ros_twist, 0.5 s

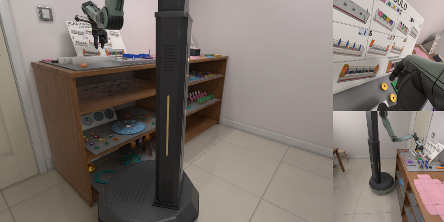R 493 -470 986, -1 -1 -100, 5 -100 1, 41, tips 19 15 142, 20 98 143, 8 52 89, -13 48 80. Base. Camera -247 856 1045, 17 -92 -35, -98 -19 2

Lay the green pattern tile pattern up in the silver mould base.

twist: {linear: {x: 0.000, y: 0.000, z: 0.000}, angular: {x: 0.00, y: 0.00, z: 0.00}}
gripper: {position: 0.041}
thumb: {thumb_x: 0.000, thumb_y: 0.000, thumb_z: 0.000}
index: {index_x: 0.000, index_y: 0.000, index_z: 0.000}
middle: {middle_x: 0.000, middle_y: 0.000, middle_z: 0.000}
ring: {ring_x: 0.000, ring_y: 0.000, ring_z: 0.000}
cmd_vel: {linear: {x: 0.023, y: -0.002}, angular: {z: -0.420}}
